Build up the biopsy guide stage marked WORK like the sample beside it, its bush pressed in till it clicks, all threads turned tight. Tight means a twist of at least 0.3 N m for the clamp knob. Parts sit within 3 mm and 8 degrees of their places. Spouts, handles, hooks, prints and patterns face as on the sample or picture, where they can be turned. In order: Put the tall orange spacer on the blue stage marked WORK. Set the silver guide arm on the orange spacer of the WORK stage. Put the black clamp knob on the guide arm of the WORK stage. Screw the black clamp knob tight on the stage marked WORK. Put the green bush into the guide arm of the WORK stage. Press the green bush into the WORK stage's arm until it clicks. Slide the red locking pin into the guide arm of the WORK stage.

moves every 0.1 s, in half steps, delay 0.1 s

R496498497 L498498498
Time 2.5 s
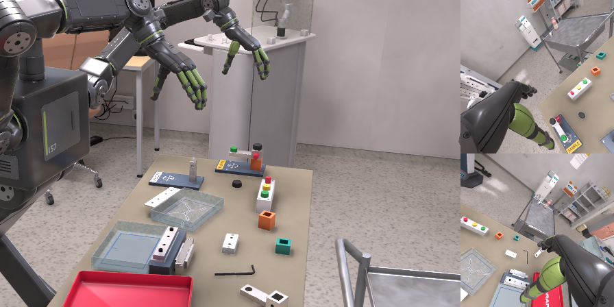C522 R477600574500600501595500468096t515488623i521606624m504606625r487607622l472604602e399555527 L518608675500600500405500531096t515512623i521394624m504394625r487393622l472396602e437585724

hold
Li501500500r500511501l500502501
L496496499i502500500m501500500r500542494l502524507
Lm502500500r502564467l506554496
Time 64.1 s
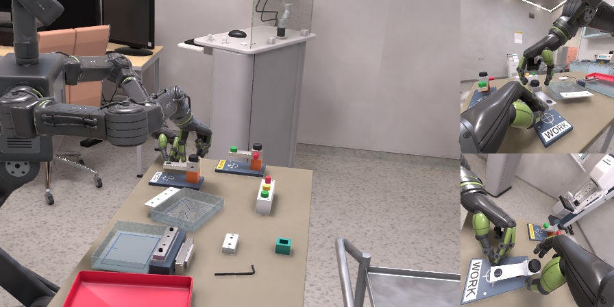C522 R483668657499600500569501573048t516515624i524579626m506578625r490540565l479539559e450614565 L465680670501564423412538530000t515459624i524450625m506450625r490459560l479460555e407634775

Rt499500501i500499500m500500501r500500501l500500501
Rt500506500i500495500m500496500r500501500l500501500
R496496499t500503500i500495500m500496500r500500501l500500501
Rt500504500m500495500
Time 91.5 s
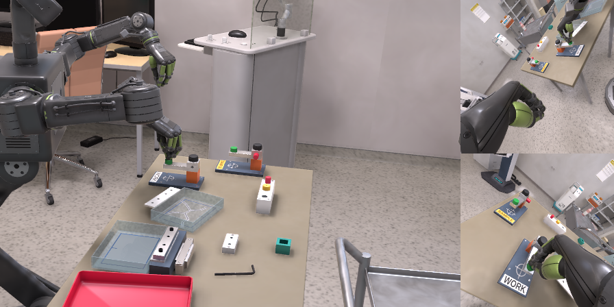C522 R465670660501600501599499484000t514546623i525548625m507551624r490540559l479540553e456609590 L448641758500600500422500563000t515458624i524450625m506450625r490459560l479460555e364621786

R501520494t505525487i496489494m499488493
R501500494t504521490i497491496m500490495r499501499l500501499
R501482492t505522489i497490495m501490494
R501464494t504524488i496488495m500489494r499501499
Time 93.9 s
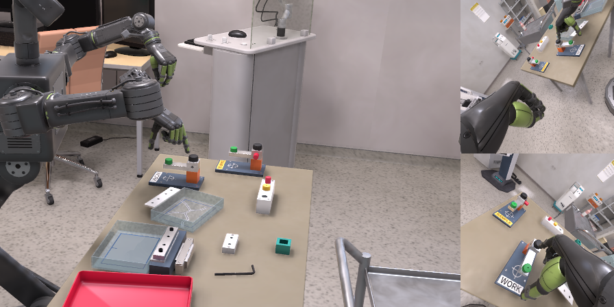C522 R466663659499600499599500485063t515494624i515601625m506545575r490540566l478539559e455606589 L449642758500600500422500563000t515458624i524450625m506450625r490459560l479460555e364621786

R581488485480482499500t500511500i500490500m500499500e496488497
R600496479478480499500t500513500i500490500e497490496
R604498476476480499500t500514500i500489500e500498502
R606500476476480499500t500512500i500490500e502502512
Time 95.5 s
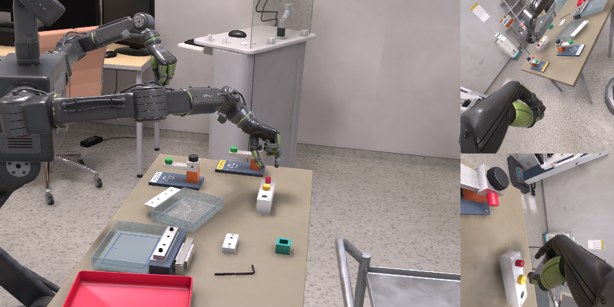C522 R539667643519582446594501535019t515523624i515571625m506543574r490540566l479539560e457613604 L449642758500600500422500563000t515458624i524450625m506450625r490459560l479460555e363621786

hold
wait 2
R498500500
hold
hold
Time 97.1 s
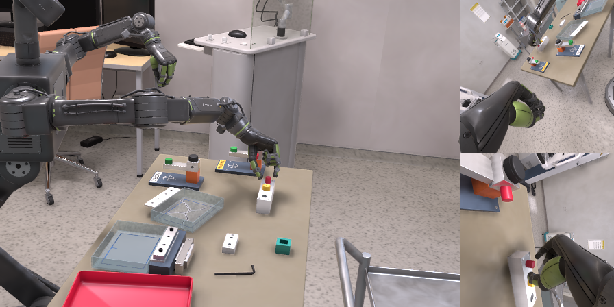C522 R539675642520582446594500535019t515523624i515571625m506543574r490540566l479539560e457618603 L449642758500600500422500563000t515458624i524450625m506450625r490459560l479460555e363621786

hold
hold
hold
hold
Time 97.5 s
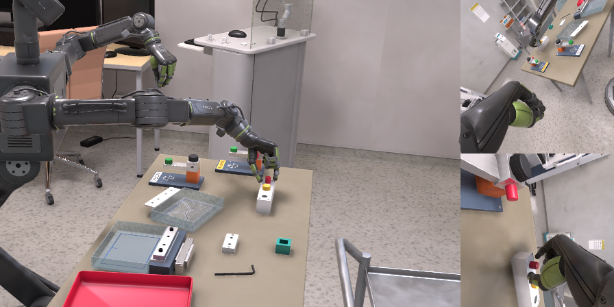C522 R539677643520582446594500535019t515523624i515571625m506543574r490540566l479539560e457618604 L448642758500600500422500563000t515458624i524450625m506450625r490459560l479460555e363620786

R499498496
hold
R499498494
hold
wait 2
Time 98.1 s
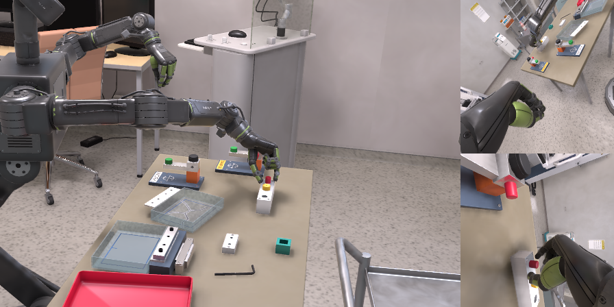C522 R539677642520582446594500535019t515523624i515571625m506543574r490540566l479539560e457618604 L449642758500600500422500563000t515458624i524450625m506450625r490459560l479460555e363620786

Rt500505500i500495500
hold
Rt500505500i500495500
Rt500504500i500495500
Rt500504500i500495500
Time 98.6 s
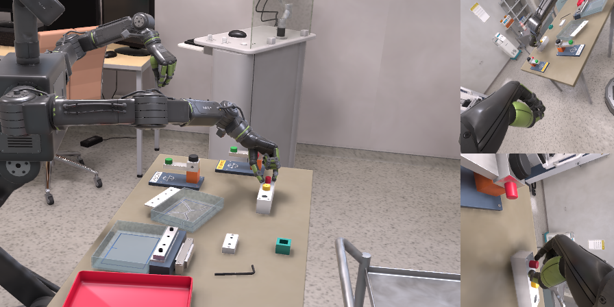C522 R539677642520582446594500535011t515528624i515566626m506543574r490540566l479539560e457618604 L449642758500600500422500563000t515458624i524450625m506450625r490459560l479460555e363620786

Rt500504500i500495500
Rt500504500i501494500
Rt500504500i501494500
Rt500503499i500495499
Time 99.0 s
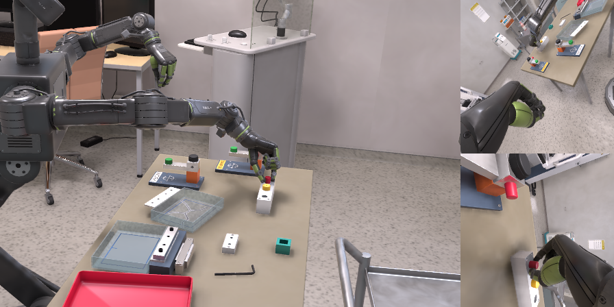C522 R539677642520582446594500535005t515532625i516561626m506543574r490540566l479539560e457618604 L449642758500600500422500563000t515458624i524450625m506450625r490459560l479460555e363620786

Rt501511496i502488495m500500497r500500498l500500498
Rt502519493i503481492r500500497
Rt502521492i504480491m500500497l501500497
R496486499i504480492m500500497r500500497
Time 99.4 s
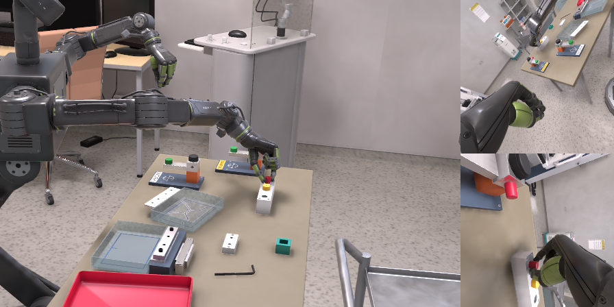C522 R539677642520582446594500535003t515533624i516559625m506544572r490540564l479539558e457618604 L449642758500600500422500563000t515458624i524450625m506450625r490459560l479460555e363620786

R496468497m500500497r500500497l501501497
R496452497i502479491m500500497
R496444497500500502500m500500497r500500497l500500498
R492442497505502505500t502520493m500500497l500500498
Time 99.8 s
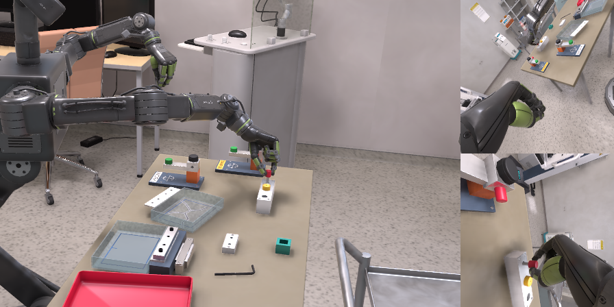C522 R539671642520582446594500535003t516534624i520559626m506544568r490540561l479540555e457615603 L449642758500600500422500563000t515458624i524450625m506450625r490459560l479460555e363620786

R491444495515508508500m500500497r500501497l500500498
R479456489525512511500
R462470485531514512500t505520493m500500497l500501498e496476451
R448482481533516510500t506520493m500501498r499501498
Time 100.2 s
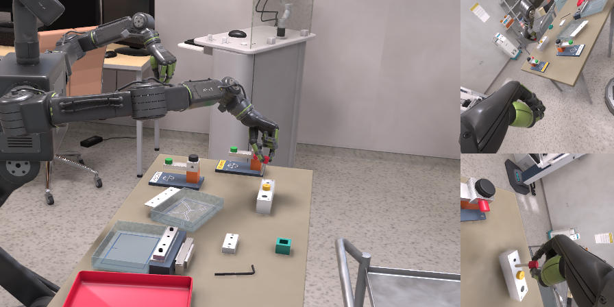C522 R535661642512589456596502530002t514534624i520559625m506544565r490541558l479540553e456610599 L448642758500600500422500563000t515458624i524450625m506450625r490459560l479460555e363620786

R442484480531516510500
R440484482533516512500
R442484484533514512500t506520493m500501499r500502499l500501499
R444486484533514510500
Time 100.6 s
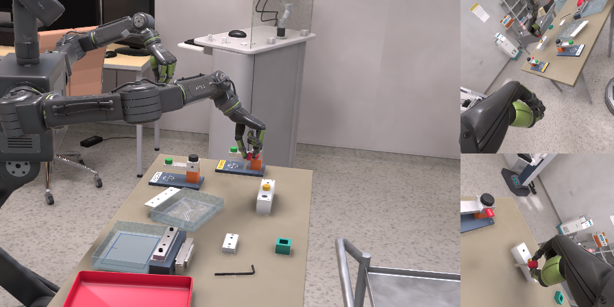C522 R523658639501598478598503519003t515534624i520559626m506545563r490542556l478541551e454607584 L448642758500600500422500563000t515458624i524450625m506450625r490459560l479460555e363620786

R442486482531516510500e480498437
R442486480531516512500e478498439
R442486482533514512500t507520492
R442486482533514512500
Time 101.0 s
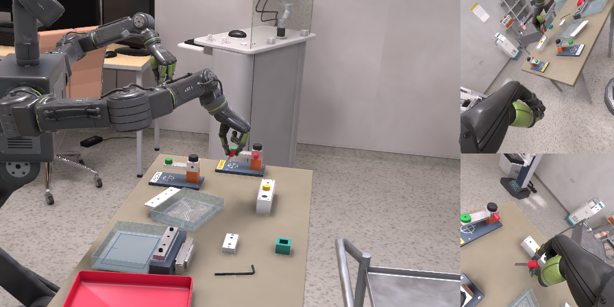C522 R511656637493600502599507509003t516534624i520559626m506545562r490543556l478542550e450607569 L448642758500600500422500563000t515458624i524450625m506450625r490459560l479460555e363621786

R442488482533514512500
R442490482533514510500
R442492482533514510500
R444498482533514510500
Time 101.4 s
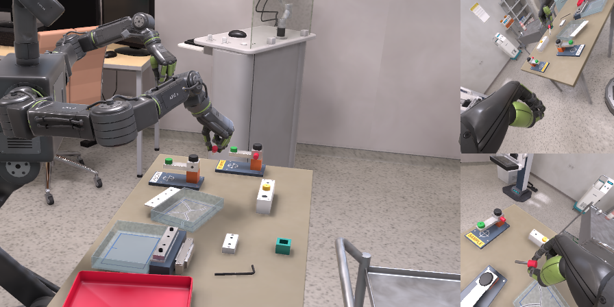C522 R498654634487595527599513501004t519534624i520559626m506545562r490543556l478542550e444611556 L449642758500600500422500563000t515458624i524450625m506450625r490459560l479460555e363621786

R446510483533516508500e459520446
R448522485533516506500
R451532485533514506500
R457538486534514504500
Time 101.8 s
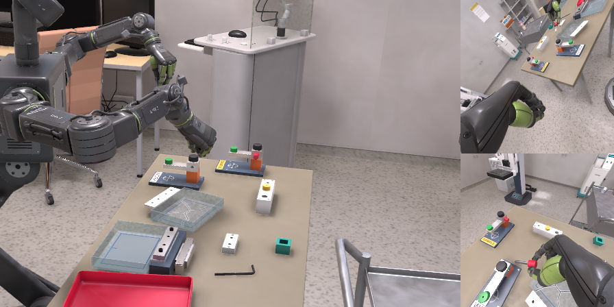C522 R487656633487585551598519493004t520534624i520559626m506545562r490543556l478542550e435616543 L448642758500600500422500563000t515458624i524450625m506450625r490459560l479460555e364621786

R463544487532514502500
R473550488532514502500
R483556492534516503500
R490556497532516502500
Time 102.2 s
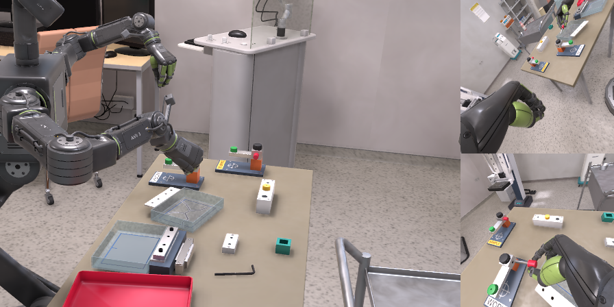C522 R480666631492570571596523488004t520534624i520559626m506545562r490543556l478542550e425624534 L448642758500600500422500563000t515458624i524450625m506450625r490459560l479460555e364621786

R496552501530514500500
R498538512522510499500
R501520524
R503502525502500500500
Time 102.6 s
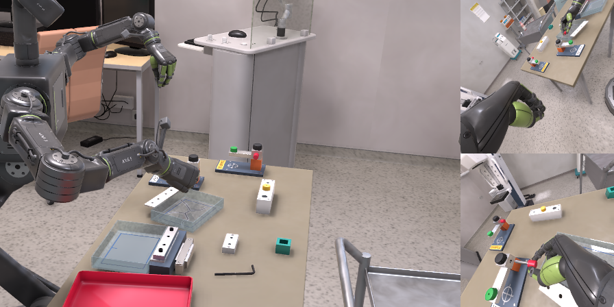C522 R480675633499556583595526484004t520534624i520559626m506545562r490543556l478542550e420633531 L448642758500600500422500563000t515458624i524450625m506450625r490459560l479460555e364621786

R502498512
hold
hold
hold
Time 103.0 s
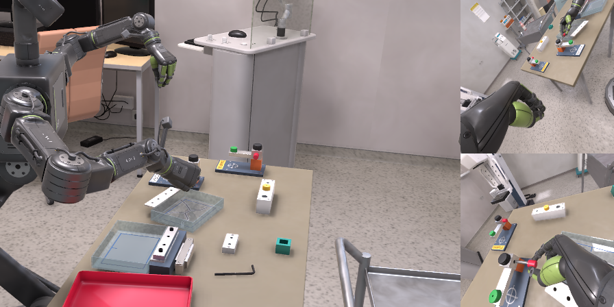C522 R480676636498556583595527484004t520534624i520559626m506545562r490543556l478542550e422634533 L449642758500600500422500563000t515458624i524450625m506450625r490459560l479460555e364621786

R498500500498500500500
R500502502496500499500
R500502502496500501500
R500502502496500501500e509492505
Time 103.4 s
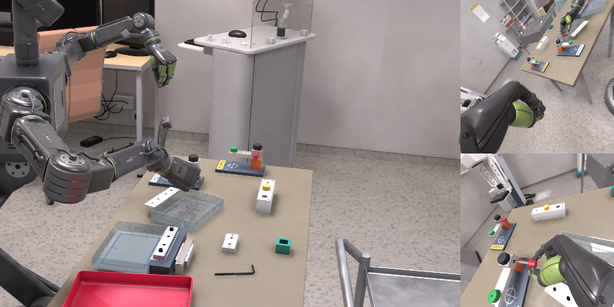C522 R480676636498557582595526484004t520534624i520559626m506545562r490543556l478542550e423634534 L448642758500600500422500563000t515458624i524450625m506450625r490459560l479460555e364621786

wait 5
R498498500
hold
hold
hold
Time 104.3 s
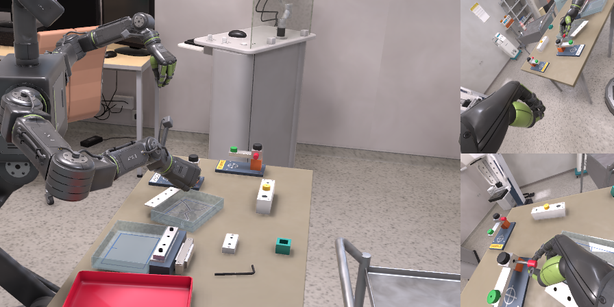C522 R480677637498558581595527483004t520534624i520559626m506545562r490543556l478542550e424633534 L448642758500600500422500563000t515458624i524450625m506450625r490459560l479460555e364621786

R498498500498500500500
R500498502
R499498504
R501498506
R501498508
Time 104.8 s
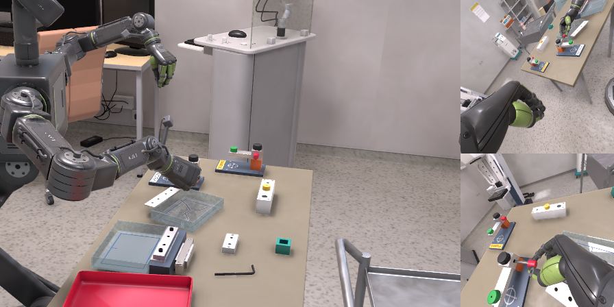C522 R481677637498559581595526483004t520534624i520559626m506545562r490543556l478542550e425634535 L448642758500600500422500563000t515458624i524450625m506450625r490459560l479460555e364621786

R501498510
R499498508
hold
hold
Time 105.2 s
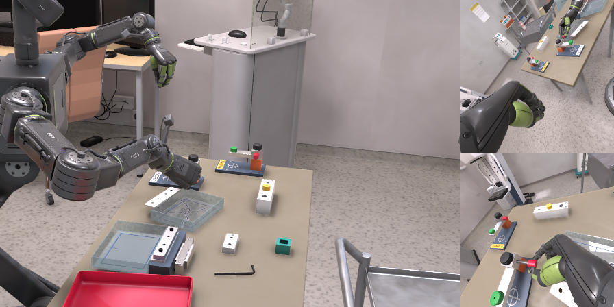C522 R481677640498559581595526483004t520534624i520559626m506545562r490543556l478542550e427634536 L448642758500600500422500563000t515458624i524450625m506450625r490459560l479460555e364621786

hold
R499498506
R500498512
R501498510
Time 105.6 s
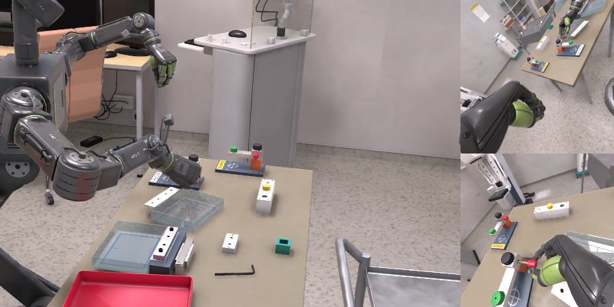C522 R481677641498559581595526483004t520534624i520559626m506545562r490543556l478542550e427634537 L448642758500600500422500563000t515458624i524450625m506450625r490459560l479460555e364621786

Rt502520493i500478491
hold
hold
R499498508i497477489
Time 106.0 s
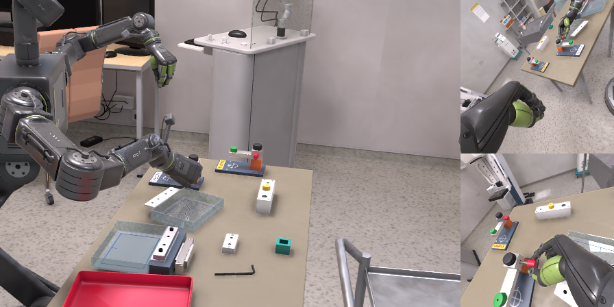C522 R481677642498559581595526483004t520533624i523559626m506545562r490543556l478542550e428635538 L449642758500600500422500563000t515458624i524450625m506450625r490459560l479460555e364621786

R501496520
R503496525
R501498522t504521492i499479490
R500500518
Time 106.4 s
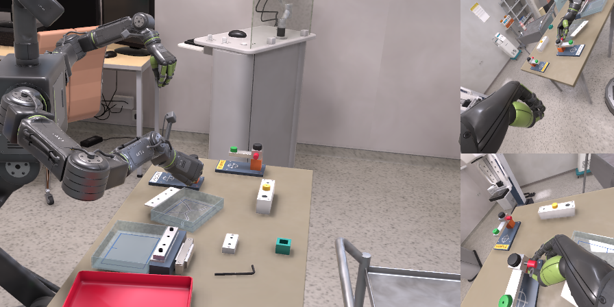C522 R482676646498559581595526483004t519533624i520558625m506545562r490543556l478542550e431636540 L448642758500600500422500563000t515458624i524450625m506450625r490459560l479460555e364621786

R500498512
R499498506i501480492
hold
hold
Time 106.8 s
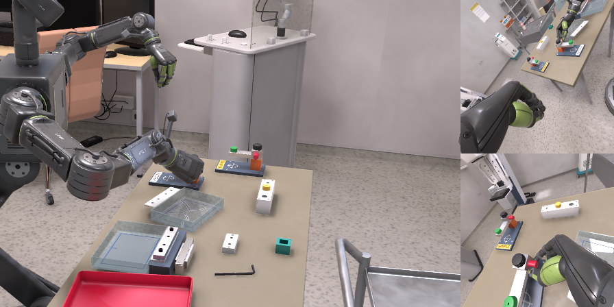C522 R482676648498559581595526483003t519534624i516559625m506545562r490543556l478542550e433637543 L448642758500600500422500563000t515458624i524450625m506450625r490459560l479460555e364621786

Rt503519493
Rt502514496i503484494
Rt500505499i501494498
Rt500499500i500501500
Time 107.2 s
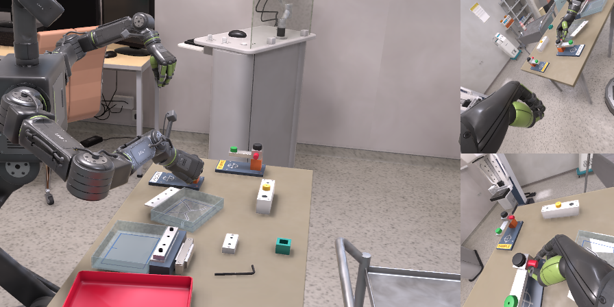C522 R482676648498559581595526483003t520534624i516560626m506545562r490543556l478542550e433637543 L448642758500600500422500563000t515458624i524450625m506450625r490459560l479460555e364621786

Rt500497500i499503500
Rt500495500i499505500
Rt498489500i499511499m500499505r500498504l500498504
Rt497491500i500509499m500497506l500499503
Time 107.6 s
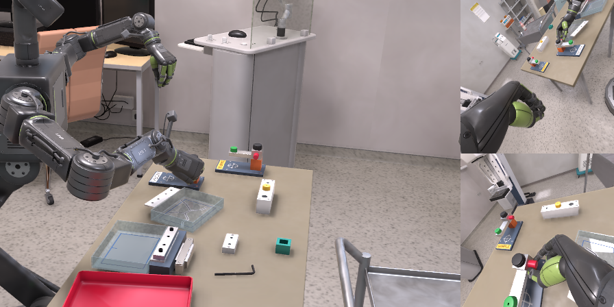C522 R482677648498559581595526483010t519530624i515564626m506545562r490543556l478542551e433637543 L448642758500600500422500563000t515458624i524450625m506450625r490459560l479460555e364621786

Rt497495500i500505500m500499507r500498507l501498506
Rm500500506r500500504l501499503
Rt498500500m500500506r500500502l500500502
R499496496m500500502r500500502l500500502
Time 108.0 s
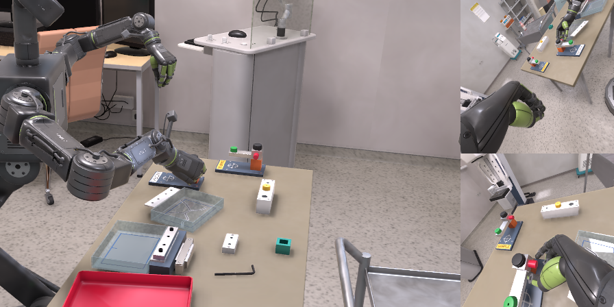C522 R482677648498559581595526483020t516523624i515572626m506544571r490541562l479539556e433637543 L448642758500600500422500563000t515458624i524450625m506450625r490459560l479460555e364621786

R497492479m500500502
R493482461r500500502
R489458444m500500502r500500502l501500502
R486436436e452448453
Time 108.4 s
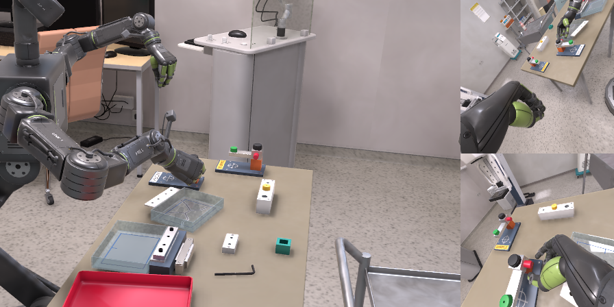C522 R482674643498559581595527483020t515523624i515571626m506543573r490541564l478539558e430635540 L449642758500600500422500563000t515458624i524450625m506450625r490459560l479460555e364621786

R487424434e447450457
R488426440r500499501e448458463
R490442454e459476474
R494458469e472484482
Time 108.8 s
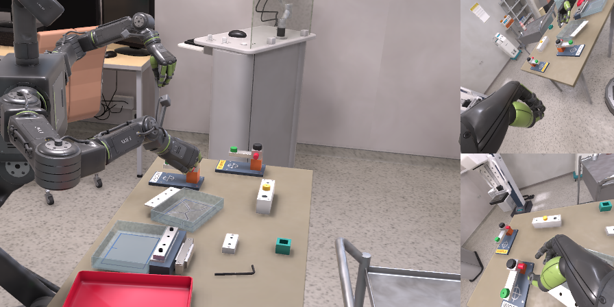C522 R479659630498559581595526483019t515523624i515571626m506543574r490540566l479539559e419626530 L448642758500600500422500563000t515458624i524450625m506450625r490459560l479460555e363621786

R498478484
hold
hold
hold
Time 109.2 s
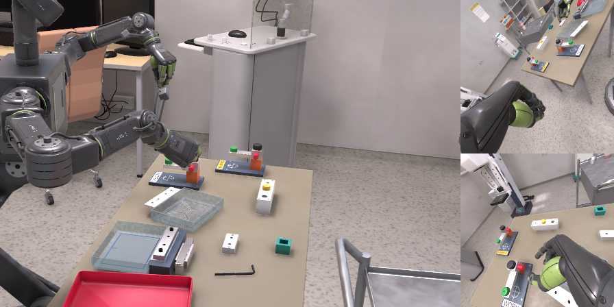C522 R479655627498559581595526483019t515523624i515571626m506543574r490540566l479539559e416624528 L448642758500600500422500563000t515458624i524450625m506450625r490459560l479460555e364621786

hold
hold
hold
hold
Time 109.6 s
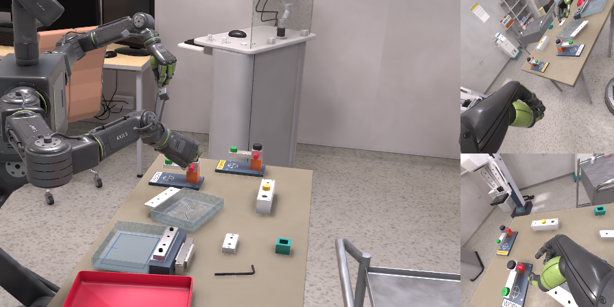C522 R479655627498559581595527483019t515523624i515571626m506543574r490540566l479539559e416624528 L448642758500600500422500563000t515458624i524450625m506450625r490459560l479460555e364621786

hold
hold
hold
hold
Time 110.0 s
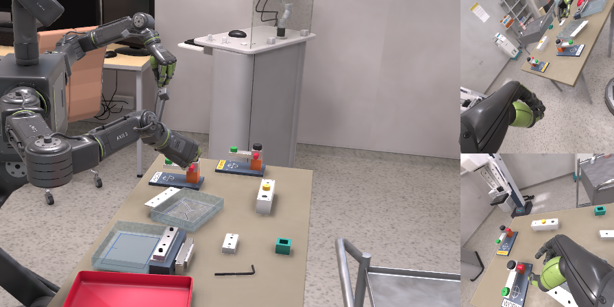C522 R479655627498559581595527483019t515523624i515571626m506543574r490540566l479539559e416624528 L448642758500600500422500563000t515458624i524450625m506450625r490459560l479460555e364621786

done
